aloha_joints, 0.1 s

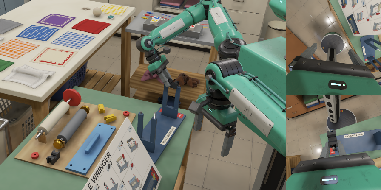R joints 71 119 -90 122 -60 92 -127, 182 -505 203, -36 50 -79, 82 58 0, 27. L joints 109 29 -82 118 113 -96 92, 420 57 392, 0 0 -100, 0 -100 0, 110. Torso joints 634. Base. Camera 952 572 999, -42 -72 -55, -87 48 4
[1.899, 0.504, -1.439, 2.061, 1.964, -1.684, 1.600, 1.00, 1.232, 2.075, -1.574, 2.136, -1.044, 1.610, -2.209, 0.25, 0.634, 0.000, 0.000, 0.000]

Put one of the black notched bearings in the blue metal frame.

[1.899, 0.503, -1.440, 2.061, 1.964, -1.684, 1.600, 1.00, 1.229, 2.070, -1.583, 2.131, -1.049, 1.602, -2.214, 0.00, 0.634, 0.000, 0.000, 0.000]
